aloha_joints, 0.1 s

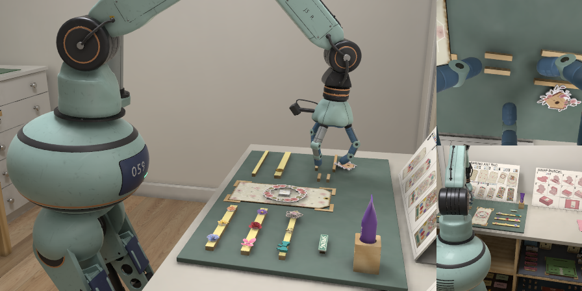R joints -15 47 86 -1 47 -52, 518 146 61, -10 -1 -100, 38 92 -4, 64, tips 0 -40 142, 34 20 142, -34 20 142. Torso joints 303. Base. Camera 588 -985 446, -28 91 -30, 96 28 -2
[-0.259, 0.827, 1.501, -0.013, 0.812, -0.911, 0.45, 0.000, -0.040, 0.142, 0.034, 0.020, 0.142, -0.034, 0.020, 0.142, 0.303, 0.000, 0.000, 0.000]

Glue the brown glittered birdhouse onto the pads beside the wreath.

[-0.309, 0.924, 1.296, 0.009, 0.943, -0.832, 0.45, 0.000, -0.039, 0.142, 0.035, 0.020, 0.142, -0.035, 0.019, 0.142, 0.303, 0.000, 0.000, 0.000]
